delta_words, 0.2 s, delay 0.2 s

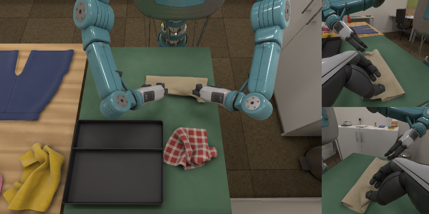R -21 635 345, 0 77 64, 100 0 0, 17, tips 15 30 124, 22 62 125, 4 63 125. L 174 636 342, 0 77 64, 100 0 0, 20, tips 15 -30 124, 21 -64 125, 4 -64 125. Base. Camera 699, 1 93 38, 100 -1 0

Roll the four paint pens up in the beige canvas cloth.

R left 3 up 22 away 2 tipnear 2 cw 4 open 10t500495500i499507500m500506500 L right 17 up 21 near 2 tipnear 6 ccw 6 tipright 2 open 16t500508500i500492500m500492500 B500500500
